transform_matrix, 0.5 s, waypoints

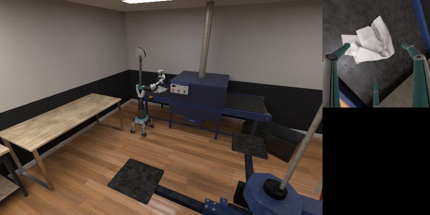R 697 -212 1126, 34 -1 -94, 46 -87 18, 175, tips 0 -96 199, 83 48 200, -83 48 199. Base. Camera -2805 -1746 2251, 82 36 -44, 40 -92 0
matrix: 0.822 0.456 0.342 0.697 0.489 -0.872 -0.012 -0.212 0.293 0.177 -0.940 1.126; gripper: 0.175; thumb: 0.000 -0.096 0.199; index: 0.083 0.048 0.200; middle: -0.083 0.048 0.199
base: 0.000 0.000 0.000

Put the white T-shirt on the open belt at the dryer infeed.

done
